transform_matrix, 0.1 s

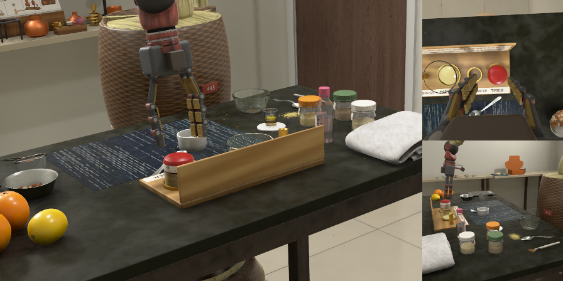R 609 -454 114, 18 -3 -98, -16 -99 0, 78. Camera 1656 -1292 540, -71 63 -32, 68 73 -6
matrix: 0.972 -0.157 0.175 0.609 -0.154 -0.988 -0.030 -0.454 0.178 0.002 -0.984 0.114; gripper: 0.078

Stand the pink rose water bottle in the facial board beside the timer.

matrix: 0.976 -0.158 0.149 0.614 -0.156 -0.987 -0.027 -0.406 0.151 0.003 -0.989 0.132; gripper: 0.064
